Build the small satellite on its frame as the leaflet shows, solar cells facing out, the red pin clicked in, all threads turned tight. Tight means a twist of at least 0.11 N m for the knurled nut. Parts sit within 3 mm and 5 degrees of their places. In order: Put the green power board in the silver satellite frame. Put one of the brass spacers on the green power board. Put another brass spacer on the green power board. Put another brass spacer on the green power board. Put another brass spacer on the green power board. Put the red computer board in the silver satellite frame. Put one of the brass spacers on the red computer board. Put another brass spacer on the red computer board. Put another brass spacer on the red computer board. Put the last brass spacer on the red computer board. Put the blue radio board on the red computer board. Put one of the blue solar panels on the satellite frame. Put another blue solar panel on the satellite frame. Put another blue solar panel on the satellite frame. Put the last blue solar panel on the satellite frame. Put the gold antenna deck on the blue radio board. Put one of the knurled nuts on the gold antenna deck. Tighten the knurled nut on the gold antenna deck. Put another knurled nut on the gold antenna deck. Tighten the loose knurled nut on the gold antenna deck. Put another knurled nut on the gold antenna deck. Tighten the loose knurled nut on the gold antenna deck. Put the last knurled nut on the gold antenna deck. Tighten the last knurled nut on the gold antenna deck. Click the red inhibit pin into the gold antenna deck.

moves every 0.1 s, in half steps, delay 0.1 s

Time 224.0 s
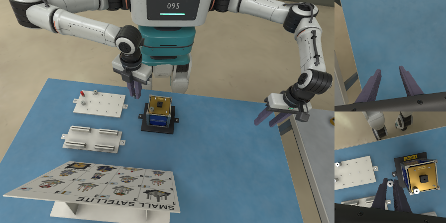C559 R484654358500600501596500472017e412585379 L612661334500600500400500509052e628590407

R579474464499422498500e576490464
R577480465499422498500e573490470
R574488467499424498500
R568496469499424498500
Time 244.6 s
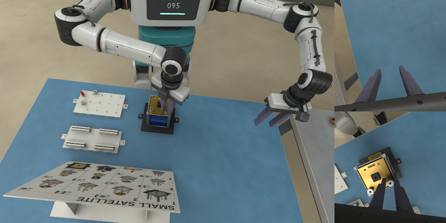C559 R512659345501600500590499456023e440588368 L612661334500600500400500509052e628590407

R500500500500390500500
R500500500500390500500
R500500500500390500500
R500500500500392500500
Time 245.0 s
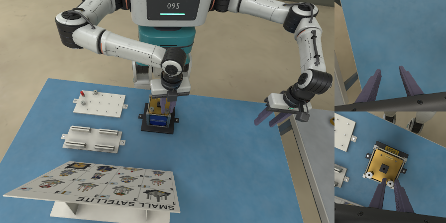C559 R512659345501600500593499536023e440590368 L612661334500600500400500509052e628590407

R500500500500392500500
R500500500500398500500e500500500
R500500500498436501500
R500500500498476501500
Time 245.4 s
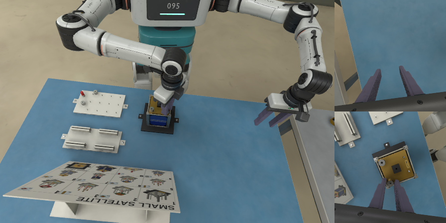C559 R511659345500600500550500587023e440591368 L612661334500600500400500509052e628590407

hold
R500500500500500500477
hold
hold
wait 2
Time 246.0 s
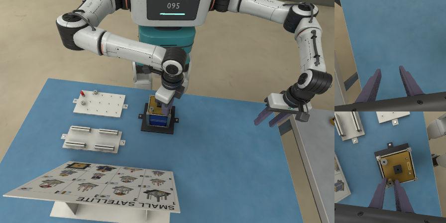C559 R511659345500600500548500588018e440591368 L612661334500600500400500509052e628590407

hold
hold
hold
R500500500500546500500
R500500500500592500500
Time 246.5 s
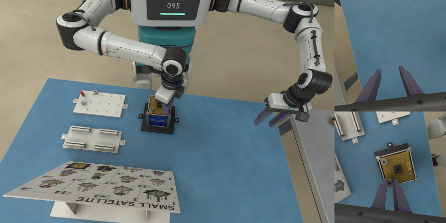C559 R511659345500600500559500581017e440591368 L612661334500600500400500509052e628590407

R500500500500608500500
R500500500500610500500
R500500500500610500500
R500500500500610500500e501486502
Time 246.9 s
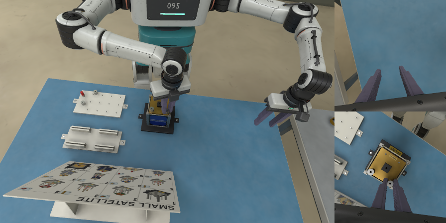C559 R512659345500600500599500512017e440590368 L612661334500600500400500509052e628590407

R499500498500610500500
R499500498500608500500
R499500498500608500500
R499500498500610500500
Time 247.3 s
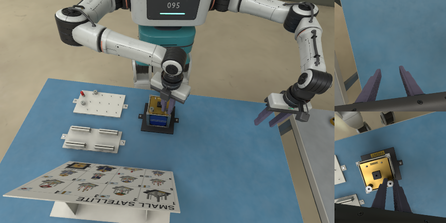C559 R512660345500600500576500436017e440587368 L612661334500600500400500509052e628590407

R499500498500610500500e502484503
R499500498500610500500
R499500498500610500500
R499500498500610500500
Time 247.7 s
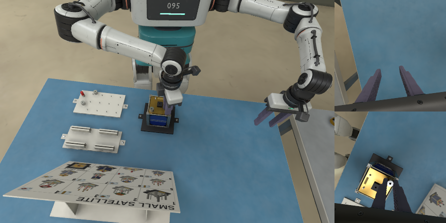C559 R512660345501600500504500400017e440584369 L612661334500600500400500509052e628590407

R500500500501610502500
R500500500501610502500
R500500500500610500500e505480504
R500500500500608500500
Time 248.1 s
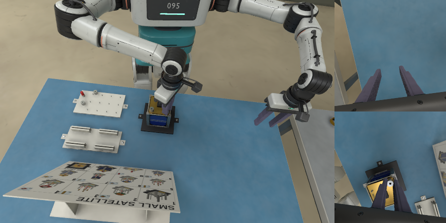C559 R512660345500600500429500429017e441581370 L612661334500600500400500509052e628590407

R500500500500608500500
R500500500500610500500
R500500500500610500500
R500500500501610502500
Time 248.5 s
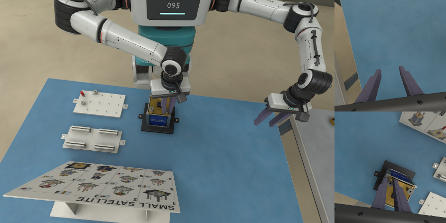C559 R512660345500600500400500503017e442578370 L612661334500600500400500509052e628590407

R500500500501610502500e510476508
R500500500500610500500
R500500500498608501500
R500500500498608501500
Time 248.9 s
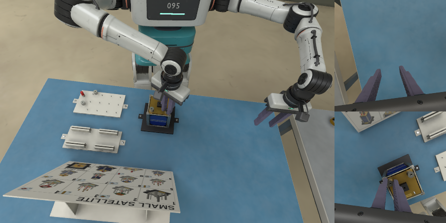C559 R511660345500600500434500575017e444574372 L612661334500600500400500509052e628590407

R500500500500610500500
R500500500500594500510
R500500500500518500507
R500500500500436500500
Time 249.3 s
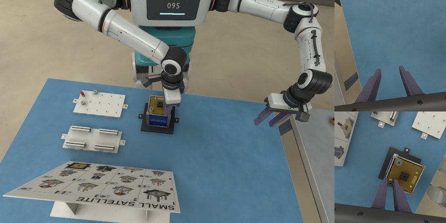C559 R511660345500600500482500598018e445571373 L612661334500600500400500509052e628590407

R500500500500398500500
R500500500500392500500
R500500500500390500500
R500500500500390500500e495514496
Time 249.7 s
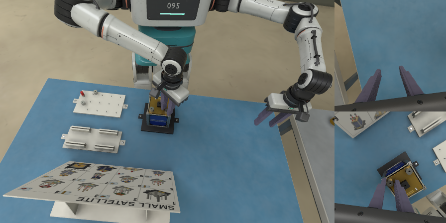C559 R512660345500600500418500557024e443576371 L612661334500600500400500509052e628590407

R499500498500390500500
R500498500500390500500
R500500500500392500500
R500502500500392500500
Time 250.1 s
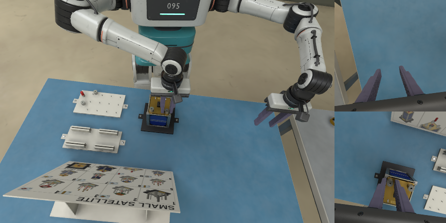C559 R512659345500600500402500478024e442579370 L612661334500600500400500509052e628590407

R500500500500390500500
R500500500500390500500
R500500500500390500500e496508498
R500500500500390500500
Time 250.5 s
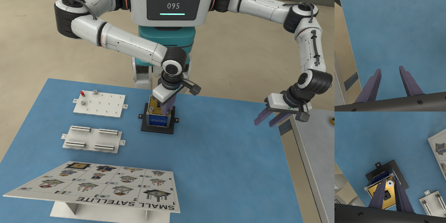C559 R511660345500600500450500413024e441583369 L612661334500600500400500509052e628590407

R502500499500392500500
R500502500500392500500
R500500500500390500500
R500500500500390500500
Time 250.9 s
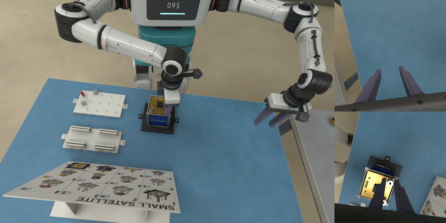C559 R512660345500600500529500404024e440586369 L612661334500600500400500509052e628590407

R500500500502390499500
R500500500500390500500e497508499
R500500500500392500500
R501500502500392500500
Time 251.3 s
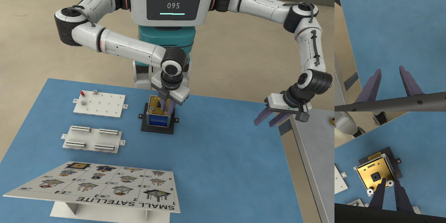C559 R511660345500600500590500456024e440588368 L612661334500600500400500509052e628590407

R500500500500390500500
R500500500500390500500
R500500500500390500500e502502499
R500500500500390500500
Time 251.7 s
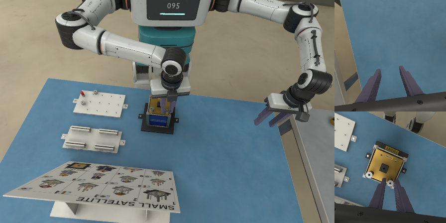C559 R512660345500600500593500536024e440590368 L612661334500600500400500509052e628590407

R500500500500392500500
R500502500500398500500
R500500500498436501500
R500500500498478501500
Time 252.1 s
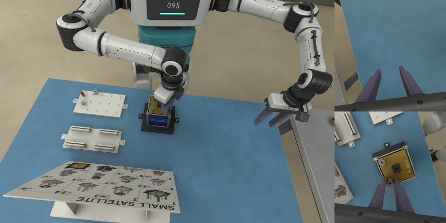C559 R512660345500600500550500587024e440592368 L612661334500600500400500509052e628590407

hold
R500500500500500500477
hold
hold
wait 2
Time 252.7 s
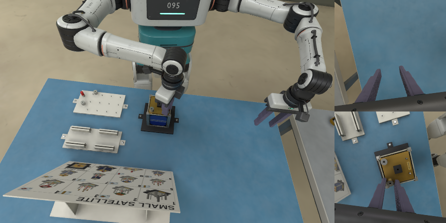C559 R512660345500600500548500588017e440592368 L612661334500600500400500509052e628590407

hold
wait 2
R500500500500546500500
R500500500500592500500
R500500500500608500500
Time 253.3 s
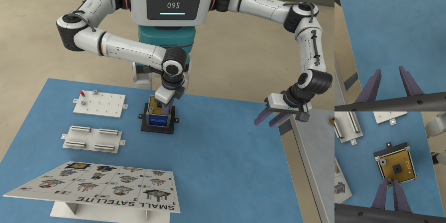C559 R512660345500600500567500574017e440591368 L612661334500600500400500509052e628590407

R500500500500608500500e499486503
R500500500500608500500
R500498500500610500500
R500498500500610500500
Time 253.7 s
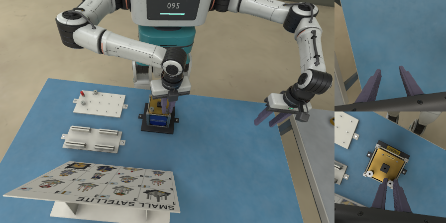C559 R512660345500600500600500502017e440589368 L612661334500600500400500509052e628590407

R500498500500610500500
R500498500500610500500
R500496500500610500500e502482503
R500496500500608500500
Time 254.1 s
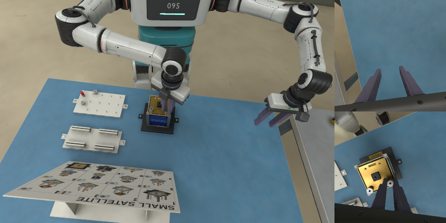C559 R512660345500600500569500428017e440587369 L612661334500600500400500509052e628590407

R500496500500608500500
R500496500500610500500
R500496500500610500500
R500496500500610500500
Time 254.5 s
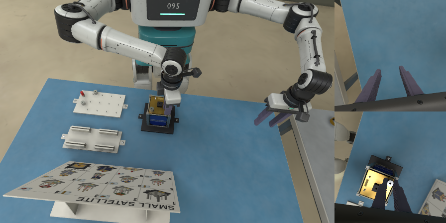C559 R512660345500600500494500400017e440584369 L612661334500600500400500509052e628590407

R500496500500610500500e505480504
R500496500500610500500
R500496500500610500500
R500496500500610500500
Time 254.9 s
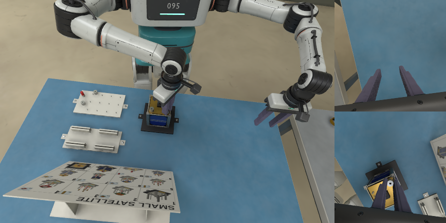C559 R512660345500600500423500436017e441581370 L612661334500600500400500509052e628590407

R500496500500612500500
R500498500500612500500e508480505
R500498500501612502500
R500498500501610502500
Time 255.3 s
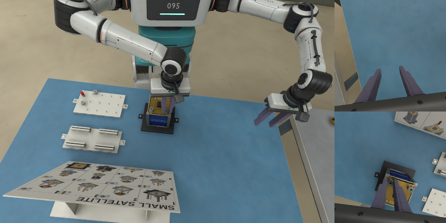C559 R512659345500600500401500513017e442577371 L612661334500600500400500509052e628590407

R500498500500610500500
R500498500500612500500e508474509
R500498500500610500500
R500500500500610500500
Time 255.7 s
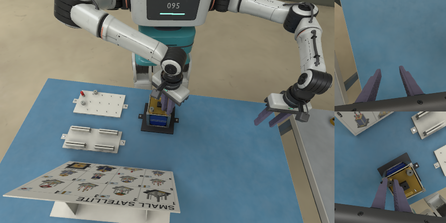C559 R511659345500600500442500581017e444573372 L612661334500600500400500509052e628590407

R500500500500604500500
R500500500501566502500
hold
hold
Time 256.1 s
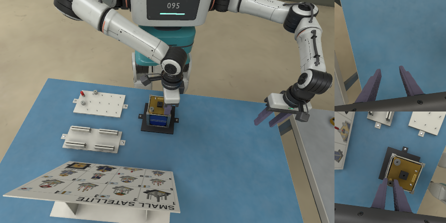C559 R512659345500600500497500600017e446570373 L612661334500600500400500509052e628590407

hold
R500500500500502500510
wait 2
R500500500500500500500
hold
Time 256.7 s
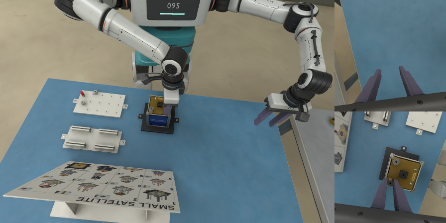C559 R512659345500600500498500600027e446570373 L612661334500600500400500509052e628590407

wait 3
R500490500
R498478501500496500500
R485468507500474500500
R469466515500450500500
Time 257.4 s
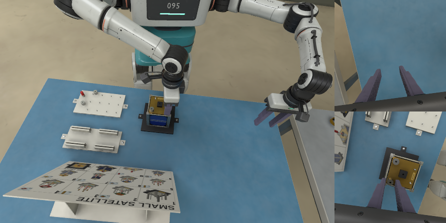C559 R511656346500600500494500600027e444568374 L612661334500600500400500509052e628590407

R448474523500434500500
R434488530500426500500
R421502536500424500500
R416508539500424500500
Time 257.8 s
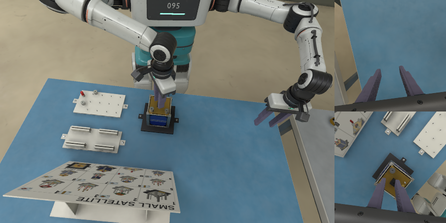C559 R499652351500600500446500584027e428569378 L612661334500600500400500509052e628590407

R412514541501424502500
R410520540501424502500
R408526542501424502500e409530543
R406528543503426501500e414528552
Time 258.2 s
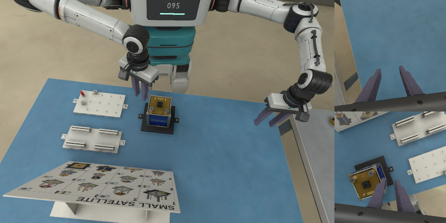C559 R480655360500600499409501542027e407574386 L612661334500600500400500509052e628590407

R409528543501426502500
R411530542500426500500
R409534543501426502500
R408536542501426502500
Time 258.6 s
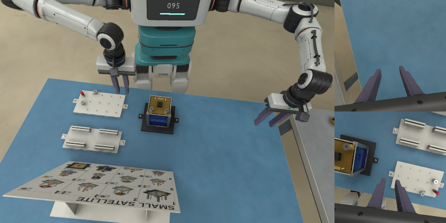C559 R460662369501600499401501487027e389584401 L612661334500600500400500509052e628590407

R410536540501426502500
R412538541501426502500
R416540539501424502500
R421542536500424500500
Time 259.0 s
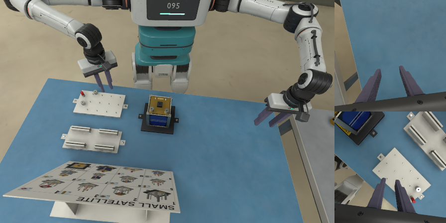C559 R440670378501600500423500436027e376598422 L612661334500600500400500509052e628590407

R430540532500426500500
R444538528501432502500
R466530517499448503500
R483518506499466503500
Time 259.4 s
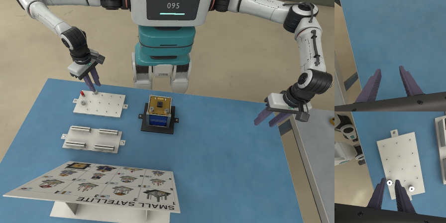C559 R427679385501600500465500406027e373606439 L612661334500600500400500509052e628590407

R494508502501482502500
hold
hold
hold
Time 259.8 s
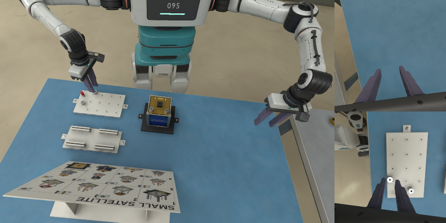C559 R425680385500600500476500403027e373606439 L612661334500600500400500509052e628590407

R501512502
R501522502
R500528500
R500526500
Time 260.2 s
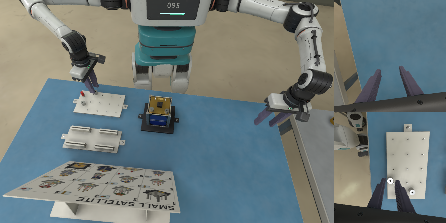C559 R425683385500600500476500403027e373606438 L612661334500600500400500509052e628590407

R500522500
R500514500
R500508500
hold
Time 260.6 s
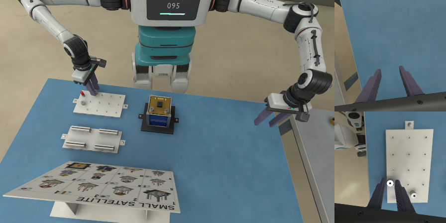C559 R425688385500600500476500403027e373606438 L612661334500600500400500509052e628590407

hold
hold
R500500500500500500473
hold
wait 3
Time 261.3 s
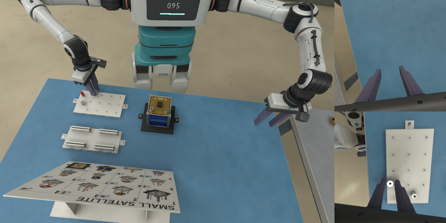C559 R425688385500600500476500403017e373606437 L612661334500600500400500509052e628590407

hold
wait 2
R500486500
R502472499500496500500
R512464497500476500500
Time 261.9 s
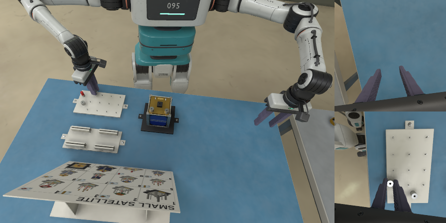C559 R425686385500600500476500403017e373606438 L612661334500600500400500509052e628590407

R523464492500452500500
R541464486500434500500
R558462483500428500500
R567462479500426500500
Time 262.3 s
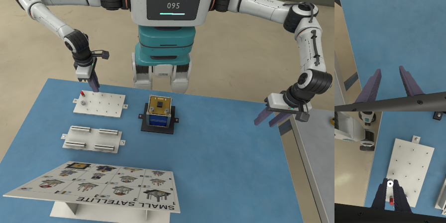C559 R432678383500600500514500401017e375602428 L612661334500600500400500509052e628590407

R572464478502426499500
R575464476502426499500
R578466474499426498500
R581468475499426498500e549458417
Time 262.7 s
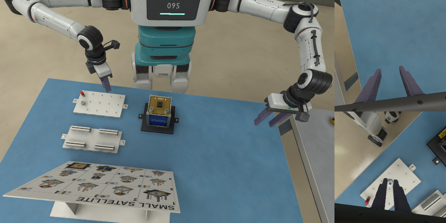C559 R448670378499600500565501424017e382594408 L612661334500600500400500509052e628590407

R579468476500426500500e560454419
R580468473500426500500
R581470475501424497500
R581472475501424497500
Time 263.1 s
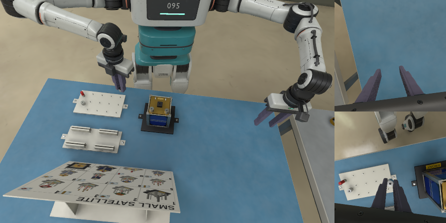C559 R466663372499600500596501471017e396585391 L612661334500600500400500509052e628590407

R578474474499426498500
R577476475499426498500e572480452
R575478476499426498500e569482459
R573480477499426498500e566490463
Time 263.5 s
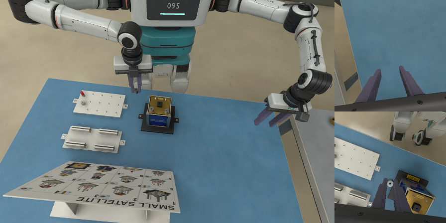C559 R483657367500600500596500527017e412581380 L612661334500600500400500509052e628590407

R567486479500426500500e564498467
R559492482500428500500e554504473
R547496485499434498500e542506481
R529502489499450498500e524504490
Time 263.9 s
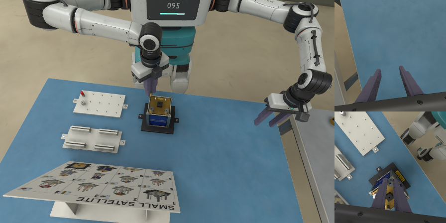C559 R497654363500600501568500573017e424581374 L612661334500600500400500509052e628590407

R511506495499468498500e511506495
R503504498499484498500
hold
hold
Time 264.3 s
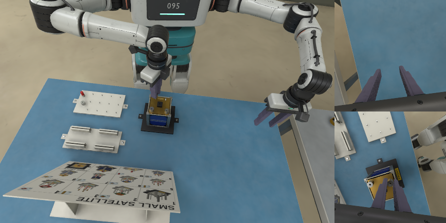C559 R500655362501600500551500586017e425582373 L612661334500600500400500509052e628590407

hold
R500502500
R500506500
R500510500
R500510500
